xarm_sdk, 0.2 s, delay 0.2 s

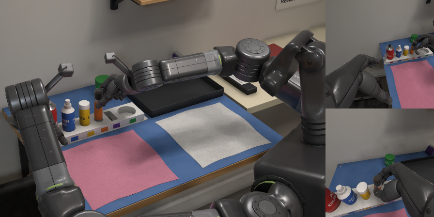R 722 13 89, 44 40 -81, 68 -73 0, 17, tips 15 31 124, 24 63 125, 6 63 125, -10 43 56, -22 41 51. L 602 295 191, -6 -45 -89, -99 12 0, 96, tips 15 12 123, 21 -106 124, 4 -106 125, -13 -107 122, -28 -104 102. Base. Camera -199 911 880, 52 -67 -53, -77 -64 5
right.set_servo_cartesian([722.0, 12.9, 88.8, 179.9, -36.4, 42.8])
right.set_gripper_position(150)
right.move_thumb(15.3, 31.2, 124.1)
right.move_index(23.9, 63.5, 124.8)
right.move_middle(6.3, 62.7, 124.8)
right.move_ring(-10.0, 43.0, 55.6)
right.move_little(-21.7, 41.4, 50.8)
left.set_servo_cartesian([601.6, 295.1, 191.0, 179.7, -26.9, -96.7])
left.set_gripper_position(850)
left.move_thumb(15.1, 12.0, 123.1)
left.move_index(21.1, -105.7, 124.2)
left.move_middle(4.0, -106.2, 125.3)
left.move_ring(-12.5, -106.9, 121.5)
left.move_little(-28.1, -104.4, 102.2)
base.move(0.0, 0.0, 0.0)

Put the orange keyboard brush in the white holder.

right.set_servo_cartesian([721.8, 12.9, 62.4, 179.8, -36.1, 43.1])
right.set_gripper_position(19)
right.move_thumb(15.7, 47.2, 119.1)
right.move_index(22.7, 56.7, 122.5)
right.move_middle(5.6, 54.1, 121.3)
right.move_ring(-10.1, 43.2, 55.2)
right.move_little(-21.4, 41.4, 50.9)
left.set_servo_cartesian([601.8, 294.8, 191.0, 179.7, -26.8, -96.7])
base.move(0.1, -0.1, 0.0)
